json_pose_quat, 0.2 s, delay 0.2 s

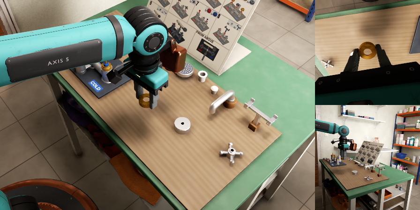R 510 -63 148, 0 -1 -100, -16 99 -1, 41. Camera 198 -506 790, 39 49 -78, 79 -61 1
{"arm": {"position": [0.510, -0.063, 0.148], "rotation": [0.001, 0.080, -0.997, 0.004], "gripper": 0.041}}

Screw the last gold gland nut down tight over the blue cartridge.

{"arm": {"position": [0.515, 0.048, 0.151], "rotation": [-0.001, 0.258, -0.966, -0.001], "gripper": 0.031}}
